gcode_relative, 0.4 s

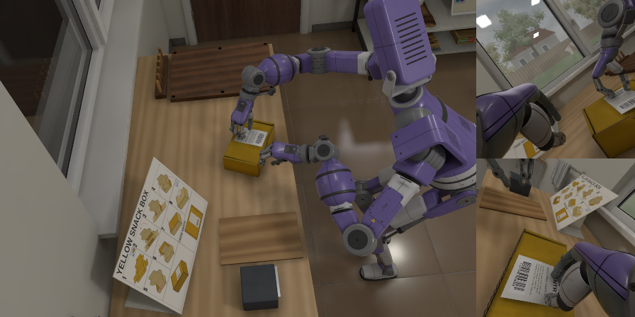R 612 -145 92, -7 1 -100, 60 80 -4, 28, tips 15 25 124, 21 69 126, 4 68 126, -12 69 121. L 527 62 173, 52 -12 -85, -82 20 -53, 21, tips 15 -29 124, 21 -65 125, 4 -65 125, -13 -65 121. Base. Camera 536 999 1429, 6 -60 -80, -100 -1 -7

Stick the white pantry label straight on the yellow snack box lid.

T1 G91 G1 X-24.8 Y7.9 Z4.7 A0.0 B0.0 C0.0 S37.9
T1 M100 (middle) 0.3 -0.4 -1.3
T2 G91 G1 X0.0 Y0.0 Z0.0 A0.0 B0.0 C0.0 S21.2
